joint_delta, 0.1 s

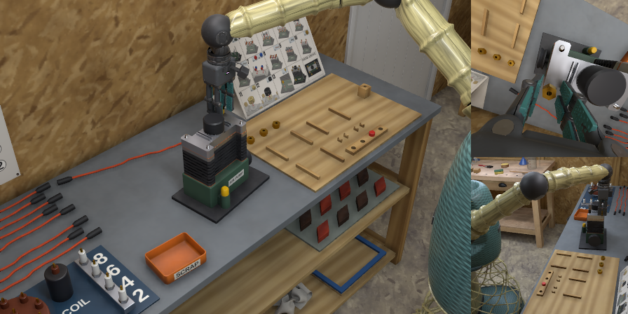R joints 127 19 55 80 -51 -79 58, 831 -37 239, 0 0 -100, 20 98 0, 34. Torso joints 502. Camera 92 1217 1197, 38 -69 -62, -88 -48 -1

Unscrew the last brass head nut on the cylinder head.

R528481450499545525748501
